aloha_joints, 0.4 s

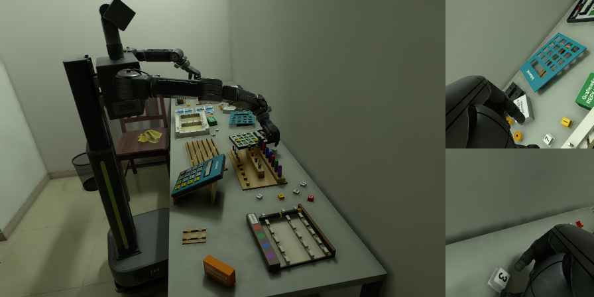R joints 84 23 -116 52 66 -77 115, 649 -299 42, 0 0 -100, 26 -97 0, 17, tips 13 19 105, 13 60 106, 5 36 62, -8 34 55, -17 33 50. L joints 113 83 -113 118 85 -52 12, 474 320 212, 0 0 -100, -91 42 0, 17, tips 13 -18 105, 13 -60 106, 5 -37 62, -8 -34 56, -18 -33 50. Torso joints 704. Base. Camera 28 -1350 640, 30 84 -45, 93 -36 -7
[1.966, 1.452, -1.974, 2.063, 1.478, -0.905, 0.208, 0.21, 0.013, -0.018, 0.105, 0.013, -0.060, 0.106, 0.005, -0.037, 0.062, -0.008, -0.034, 0.056, -0.018, -0.033, 0.050, 1.459, 0.398, -2.017, 0.900, 1.158, -1.337, 2.007, 0.21, 0.013, 0.019, 0.105, 0.013, 0.060, 0.106, 0.005, 0.036, 0.062, -0.008, 0.034, 0.055, -0.017, 0.033, 0.050, 0.704, 0.000, 0.000, 0.000]

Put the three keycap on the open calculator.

[1.966, 1.451, -1.974, 2.062, 1.479, -0.905, 0.208, 0.21, 0.013, -0.018, 0.105, 0.012, -0.059, 0.105, 0.005, -0.037, 0.062, -0.008, -0.034, 0.056, -0.018, -0.033, 0.051, 1.409, 0.365, -2.011, 0.795, 1.151, -1.281, 1.952, 0.21, 0.013, 0.019, 0.105, 0.013, 0.060, 0.106, 0.005, 0.036, 0.062, -0.008, 0.033, 0.054, -0.017, 0.033, 0.050, 0.704, 0.000, 0.000, 0.000]
